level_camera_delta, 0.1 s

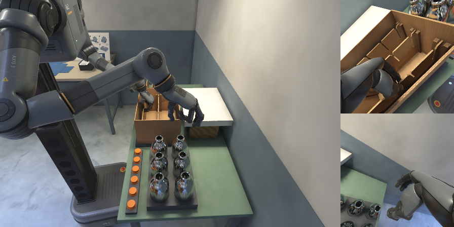R 50 386 467, 0 100 -1, 97 0 -24, 62, tips 17 8 123, 27 86 125, 6 86 124, -13 40 67. L -158 684 926, -33 94 0, -94 -33 11, 0, tips 17 -36 124, 24 -52 123, 6 -50 124, -14 -43 56. Base. Camera 832, 1 61 79, 100 -1 0

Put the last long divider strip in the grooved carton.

R500500500t500500500i500500500m500500500r500500500 L499507500500500501500t503472487i499512495m500514491r500500500 B500500500
